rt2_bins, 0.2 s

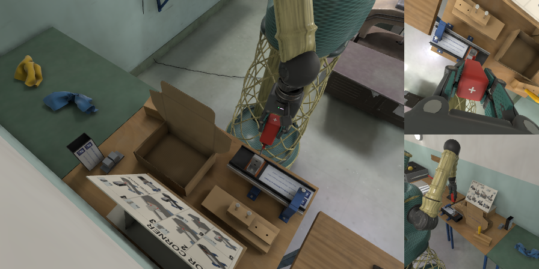R 622 86 354, 1 -2 -100, 10 -99 2, 42. Base. Camera 1102 125 988, -46 -27 -84, -51 86 0

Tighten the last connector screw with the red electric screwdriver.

0 116 129 112 128 128 128 183 128 128 128
